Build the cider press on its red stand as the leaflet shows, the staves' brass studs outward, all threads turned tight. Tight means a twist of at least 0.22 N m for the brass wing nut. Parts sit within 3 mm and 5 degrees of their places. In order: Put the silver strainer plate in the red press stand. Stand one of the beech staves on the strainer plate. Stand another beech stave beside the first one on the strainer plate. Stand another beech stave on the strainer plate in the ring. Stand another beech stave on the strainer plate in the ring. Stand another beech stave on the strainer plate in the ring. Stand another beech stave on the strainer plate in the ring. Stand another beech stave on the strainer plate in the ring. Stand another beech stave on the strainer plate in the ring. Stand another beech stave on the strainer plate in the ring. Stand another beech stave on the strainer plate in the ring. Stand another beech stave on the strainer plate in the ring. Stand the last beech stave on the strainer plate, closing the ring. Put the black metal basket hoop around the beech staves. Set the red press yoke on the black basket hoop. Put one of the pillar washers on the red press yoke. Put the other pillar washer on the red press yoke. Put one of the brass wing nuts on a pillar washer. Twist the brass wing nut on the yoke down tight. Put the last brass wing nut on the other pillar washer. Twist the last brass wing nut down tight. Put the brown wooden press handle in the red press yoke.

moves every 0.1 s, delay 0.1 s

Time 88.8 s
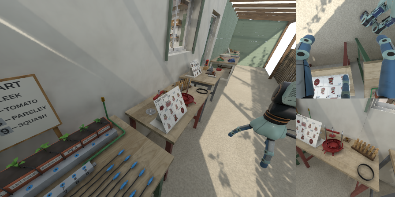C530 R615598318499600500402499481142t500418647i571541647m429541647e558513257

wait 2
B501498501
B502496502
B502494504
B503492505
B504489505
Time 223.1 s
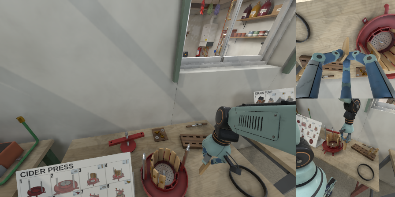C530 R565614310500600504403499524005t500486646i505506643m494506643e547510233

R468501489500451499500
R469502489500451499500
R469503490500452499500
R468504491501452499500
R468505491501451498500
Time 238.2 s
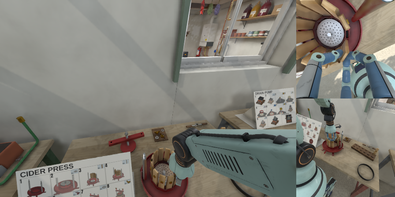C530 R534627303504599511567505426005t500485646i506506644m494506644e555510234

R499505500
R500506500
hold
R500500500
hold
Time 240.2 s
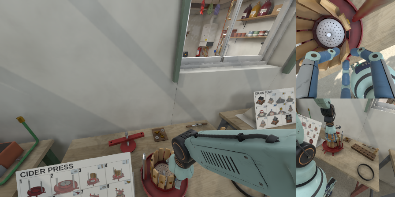C530 R534627303504599511567505426029t500476646i519511646m481511646e555510233

R508480499499501500500
R516479499499502499500
R532480500499504499500
R546483502500505498500
R555487506499506497500
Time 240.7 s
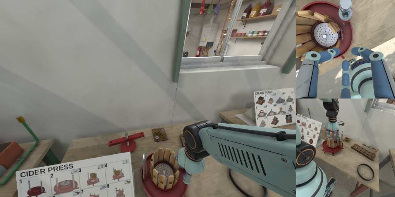C530 R547616303505599510563504423031t500477646i521512647m479512647e553510223

R559492511499508497500
R559497520499509497500
R555501529499510496500
R551506537499511495500
R546509543500511495500t500499500
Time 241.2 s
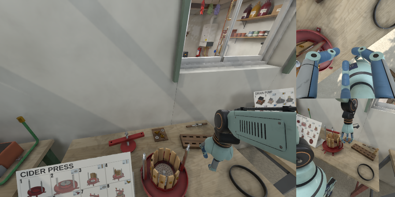C530 R576615315511599507549500413032t500477646i521512647m479512647e548510239

R543510547500511495500
R540509548501511496500
R539507548501512496500
R541506548501512495500
R541505547501512495500
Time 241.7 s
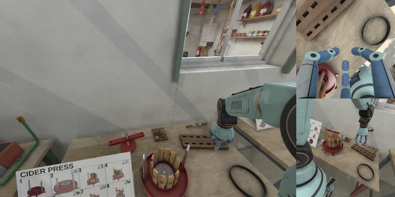C530 R599618340518598503530497405032t500476646i521512647m479512647e558517267

R542504547502512495500
R544506547502512495500
R543509545502511495500
R541513545502510495500
R539517544502509496500
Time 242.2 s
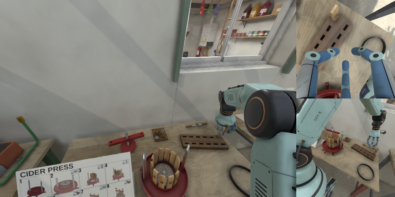C530 R622622365526597500508498400032t500476646i521512647m479512647e571533291

R535519539502508496500
R530518534502507496500
R520515524502505497500
R512512516
R505506507501501499500
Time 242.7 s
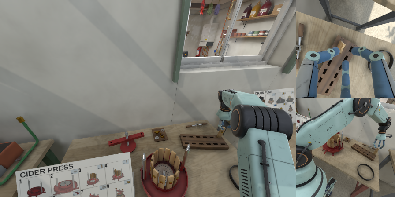C530 R636629380530595498498499400032t500476646i521512647m479512647e580552304

R502502503
hold
hold
R500508500
R500514500
R501517500500499500500
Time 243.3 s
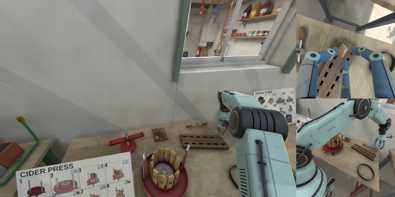C530 R636632380531595499497500400032t500476646i521512647m479512647e580553305

R501515500t500505500i496497500m505497500
R500510500
Rt500505500i495497500m505497500
Rt500505500i495497500m505497500
Rt500504500i495498500m505497500
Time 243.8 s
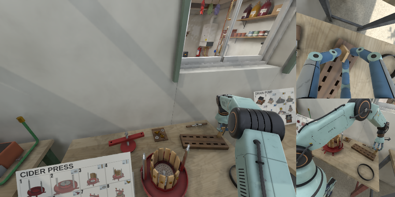C530 R637637380531595499498500400021t500481646i516509647m484509647e581554306

Rt500505500i495497499m505497499
Rt500499500i495497499m505497499
Rt500499500i495497500m501499500
hold
Ri495497500m499500500
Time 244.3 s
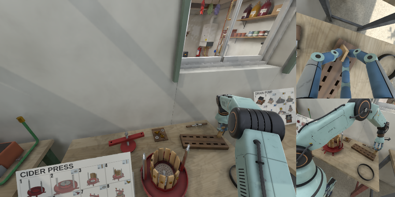C530 R637637380531595499498500400012t500482647i510506647m489507647e581554306

Rt500504498i496497497m505497497
Rt500511495i489493492m512492493
Rt500516492i484489488m518489488
Rt500517491i485488488m516489489
R500499500
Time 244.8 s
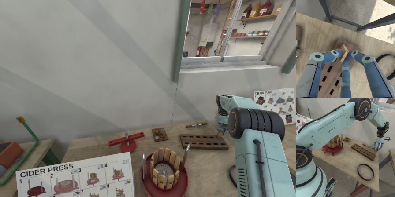C530 R637637380531595499498500400004t500484646i505505645m494505645e581554306

R500492500m514490490
R500485499i486488489
R499481498501499500500
R496480495500498500500
R487484487499496500500
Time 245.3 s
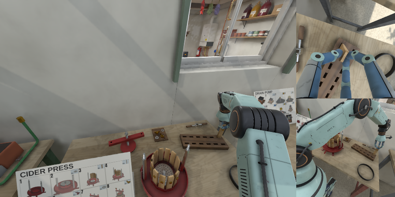C530 R636630379531595500500500400004t500484646i505505645m494505645e579550304

R478488478499494500500i487487489m513489490
R468488468499490501500
R461486462499487502500
R458486459498485502500
R457488457498483501500
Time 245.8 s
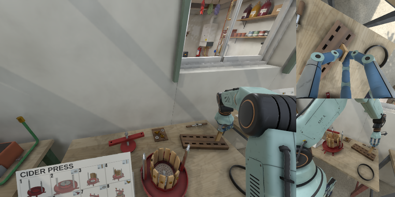C530 R618623362529596505519499402004t500484646i505504645m494504645e567529287

R457491457498480501500i488486490m512489491
R457493456498478501500
R458494455498476501500t500516492i484490488m516490489
R459493455498477501500
R459492454498478500500
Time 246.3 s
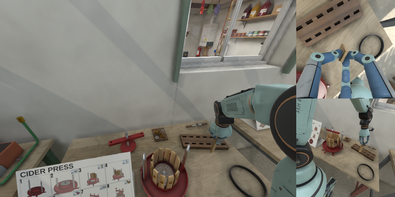C530 R595619339525596514557497418004t500484646i505505645m494505645e554514260

R459491453499480500500
R458491454499481500500
R456491457499482500500
R452493462499482499500
R448496468499483499500
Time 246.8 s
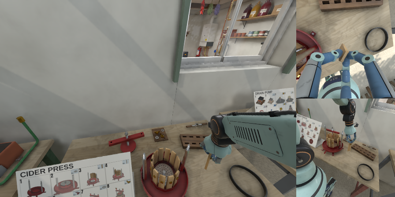C530 R572615315521595522582495443004t500484646i505505645m494505645e548510229

R442502479499484499500
R441507489499485500500
R446509498499487500500
R453510504500490500500
R465510506500493500500
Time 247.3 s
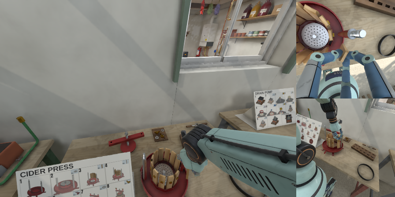C530 R544618310518595526593492465004t500484646i505505645m494505645e558510226

R477508505500496501500
R489504503
hold
hold
hold
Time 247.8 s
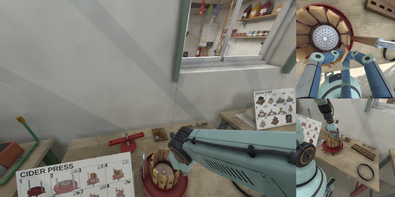C530 R538620311517595527595492468004t500484646i505505645m494505645e557510231

R499500501499499500500
R497502503499498500500
R496503504498498500500
R497503503
R499504501
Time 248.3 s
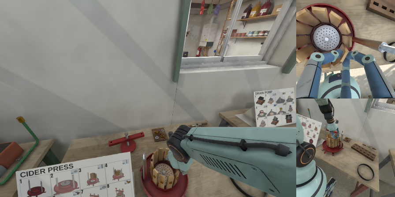C530 R537621312516595525595492470004t500484646i505505645m494505645e556510233

R500505500
R500506500
R500506500
R500505500499499499500
R502503499498499494500
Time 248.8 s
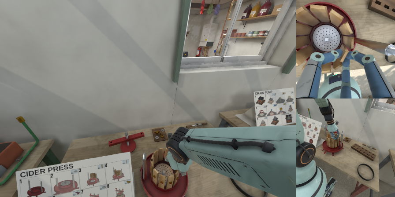C530 R537624312516595525595491471004t500484646i505505645m494505645e555510236

R503502498497500490500
R503502499496500488500
R504503499496500487500
R503504499497500491500i485488488
R502505500
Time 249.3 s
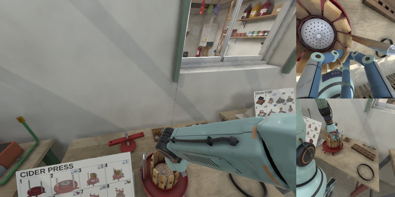C530 R539626311534592519592472473005t500485645i505506645m493505645e552511244

R502505500t500514493
R501506499
R500506499
R500506500500500500500
R501504500
